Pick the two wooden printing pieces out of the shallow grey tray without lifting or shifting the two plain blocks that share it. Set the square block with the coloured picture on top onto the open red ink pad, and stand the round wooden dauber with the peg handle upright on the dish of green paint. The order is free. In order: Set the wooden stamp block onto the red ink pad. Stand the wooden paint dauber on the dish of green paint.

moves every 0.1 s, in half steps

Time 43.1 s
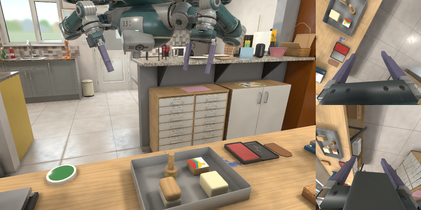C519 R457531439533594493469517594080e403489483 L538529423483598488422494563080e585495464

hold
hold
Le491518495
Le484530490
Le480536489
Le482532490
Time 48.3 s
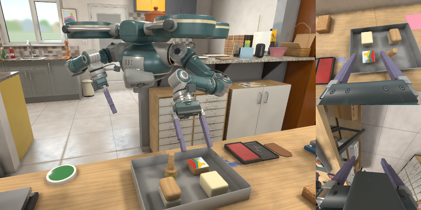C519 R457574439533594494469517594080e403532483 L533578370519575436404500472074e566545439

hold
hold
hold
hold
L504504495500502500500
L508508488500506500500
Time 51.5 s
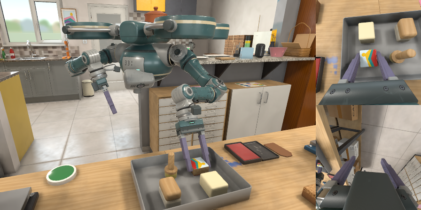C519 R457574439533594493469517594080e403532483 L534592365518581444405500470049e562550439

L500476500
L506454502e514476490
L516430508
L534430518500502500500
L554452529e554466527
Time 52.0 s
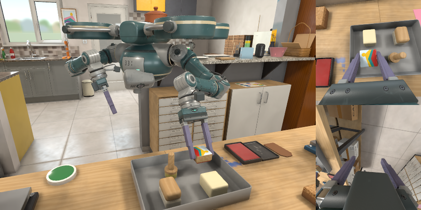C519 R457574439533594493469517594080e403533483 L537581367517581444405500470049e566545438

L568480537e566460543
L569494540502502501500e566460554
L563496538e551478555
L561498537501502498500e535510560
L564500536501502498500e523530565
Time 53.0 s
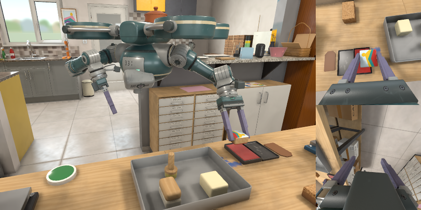C519 R457574439533594494469517594080e403533483 L573580387514581443403499474049e582549471

L532554517
L513550506
L501536503
L500520500
hold
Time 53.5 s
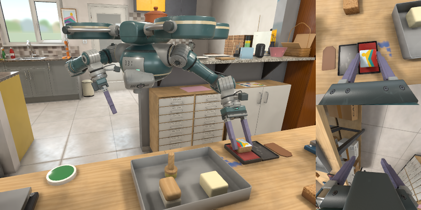C519 R457574439533594493469517594080e403533483 L577590390515581443403500475049e580552477

L500502500
hold
L500502500500500500500
L500502500500500500510
hold
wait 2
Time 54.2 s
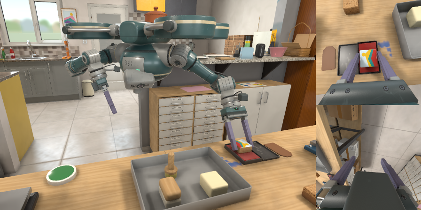C519 R457574439533594493469517594080e403533483 L577590390515581443403500475053e580552477

hold
hold
L499490504
L496468511
L491442520
L483416526
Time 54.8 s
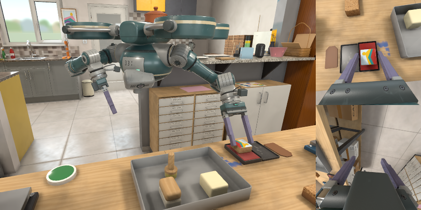C519 R457574439533594493469517594080e403533483 L576584392515581443403500475059e581551478

L461412514498504499500
L430430489496514501500
L403456461491524503500e508472446
L392476445488532504500
L390486438484538503487
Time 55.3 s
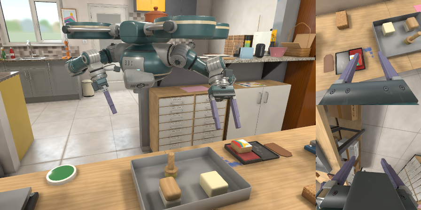C519 R457574438533594493469517594080e403532483 L559570388506578438401498488059e583545468

L390488438482540502500
L388488437480540502500
L388486437478538503500
L397488442480534502500e496454444
L422492457485526501500e496454454
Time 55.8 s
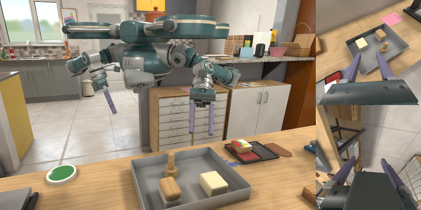C519 R457574439533594493469517594080e403532483 L535567374486568428401497516046e582537454

L443496468487520502500e495456465
L452498473489516503500e494454468
L454498474489516501500e490456467
L460498474491512501500e484486472
L461502477493508502500e478530478
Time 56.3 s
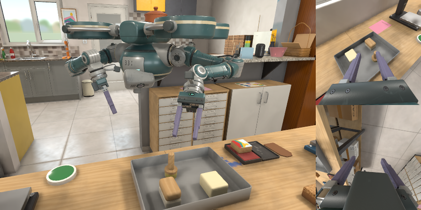C519 R457574438533594493469517594080e403532483 L522566367475561425405500531046e580528446

L457504477496506501500e469556479
L456508479496506499500
L466514482498504499500
L477520488
L487514494
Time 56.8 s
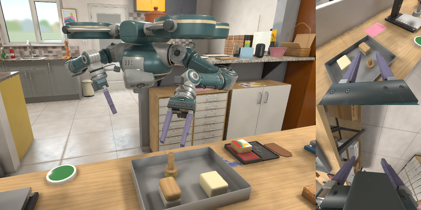C519 R457574439533594493469517594080e403532484 L513569362472559424407501535046e573539442

hold
hold
hold
hold
L501514498
L499530496
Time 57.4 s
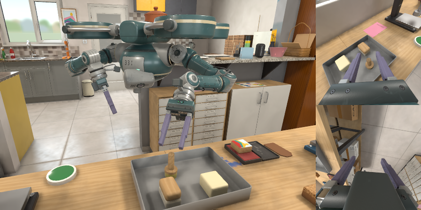C519 R457574439533594493469517594080e403532484 L512571361472559424407500536046e572541441

L498542493
L498540493499500502500
L500538494
L499536496500500500460
L499530496502500501460
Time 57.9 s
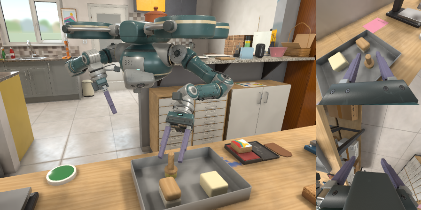C519 R457574439533594493469517594080e403532484 L512581359471559424407500536046e570546443

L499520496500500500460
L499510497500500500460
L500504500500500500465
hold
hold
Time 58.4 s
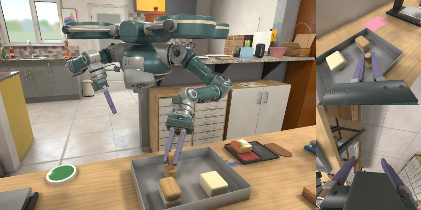C519 R457574439533594493469517594080e403532484 L512583359471559425407499536016e569547443

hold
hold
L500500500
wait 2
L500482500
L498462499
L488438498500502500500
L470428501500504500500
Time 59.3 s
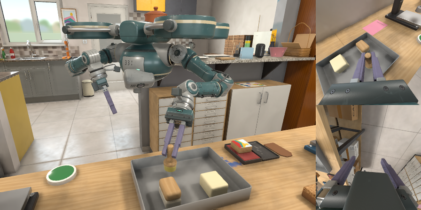C519 R457574439533594493469517594080e403532484 L511576359471559425407499536016e569545442

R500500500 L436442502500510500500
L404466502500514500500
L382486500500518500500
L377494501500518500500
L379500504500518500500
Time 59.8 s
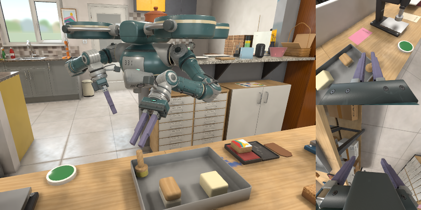C519 R457574439533594493469517594080e403532483 L489568359463559429411500546015e554548433

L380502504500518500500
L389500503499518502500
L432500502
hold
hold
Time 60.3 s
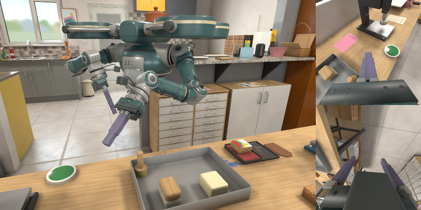C519 R457574439533594493469517594080e403532483 L468568360455559433417499555000e539550429

L503500499
hold
hold
L520502504500500500540
L542504508500500500540
L566504510500500500540
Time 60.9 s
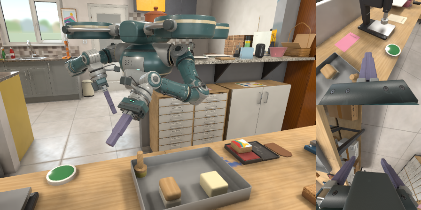C519 R457574439533594493469517594080e403532484 L472568360455559433417499555000e543550430

L577504511500500500540
L575504510501500498540
L562506510501500498534
L544504506
L530502504
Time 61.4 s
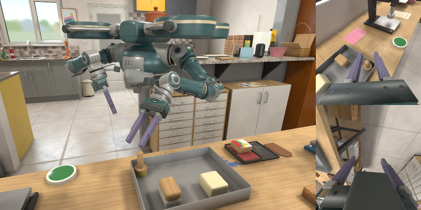C519 R457574439533594493469517594080e403532484 L487569363455559433417500555034e558548435

L515500501
hold
hold
L501516498
L502530494
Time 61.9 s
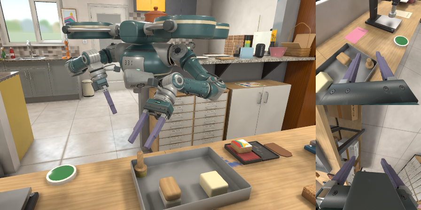C519 R457574439533594493469517594080e403532484 L490571363455559433417500555046e560547435

L502542494
L500542494
L497542495
L496538494498500499460
L497530497498500499460
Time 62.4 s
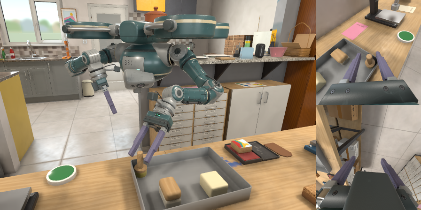C519 R457574439533594493469517594080e403532484 L489581361456559432417500555046e558551437

L499522497500500500460
L500512500
hold
L500500500500500500464
hold
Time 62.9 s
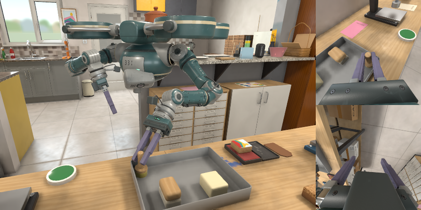C519 R457574439533594493469517594080e403532484 L489583361455559433417500555017e558552438

hold
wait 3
L503482499
L506462496
L509434492500502500500
L505420491500504500500
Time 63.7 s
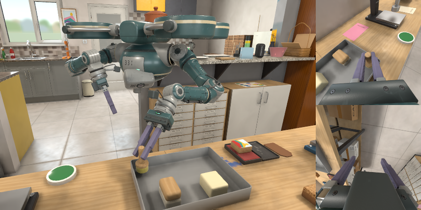C519 R457574439533594493469517594080e403532484 L490578360456559433417500555016e559549436

L471424492500506500500
L430442495500508500500
L394468500500510500500
L383486503500510500500
L380498504499510502500
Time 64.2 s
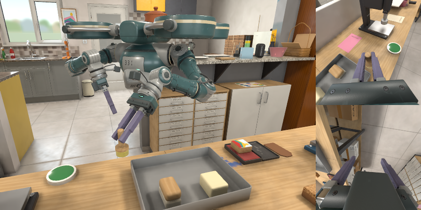C519 R457574439533594493469517594080e403532483 L474564359451559436421500561016e545547429

L380500504499510502500
L379500504499510502500
L379500502500510500500
L379504502498510499500
L387510504498510499500
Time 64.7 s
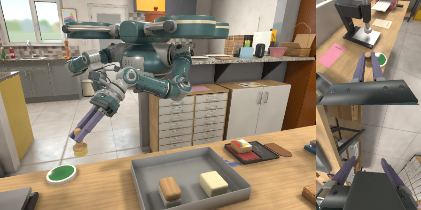C519 R457574439533594493469517594080e403532483 L444564360446559440426500567016e521544426

L408534503499510502500
L436556502499508502500
L468570500
L489566503500502500500
L500554500
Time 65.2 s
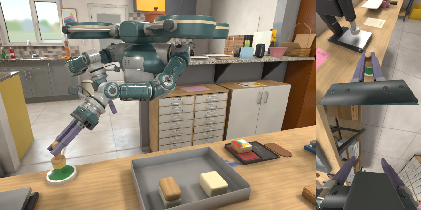C519 R457574439533594493469517594080e403532483 L430576361443559443430500571016e508543429

L501536498
L500520500
hold
hold
hold
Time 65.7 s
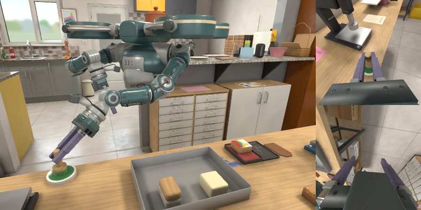C519 R457574438533594493469517594080e403532484 L430581361442559443430500571016e507544430

hold
L502502501500500500511
hold
hold
hold
L500496500500500500540
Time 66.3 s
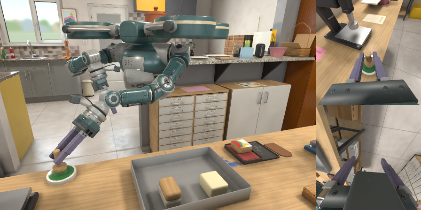C519 R457574439533594493469517594080e403532484 L430581361442559443430500571032e507545430

L504486501500500500540
L506474506500500500540
L513456513500500500535
L516440516
L520436517
